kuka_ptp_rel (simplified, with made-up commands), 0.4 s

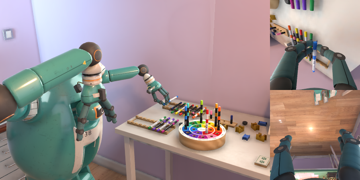R joints 107 77 -60 128 122 -99 0, 302 -189 334, 0 0 -100, 18 98 -1, 126, tips 0 -75 146, 12 74 147, -12 74 147. L joints -38 48 53 98 83 -65 -43, 186 690 69, 55 7 -83, -83 12 -54, 7, tips 0 12 145, 12 -12 147, -12 -12 146. Torso joints 478. Base. Camera 829 -924 764, -44 84 -33, 89 45 -5

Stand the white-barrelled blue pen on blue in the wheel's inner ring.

L: PTP_REL {A1 2.07, A2 -1.13, A3 4.84, A4 10.76, A5 3.91, A6 -0.78, A7 27.15}
L: GRIP(0.0)
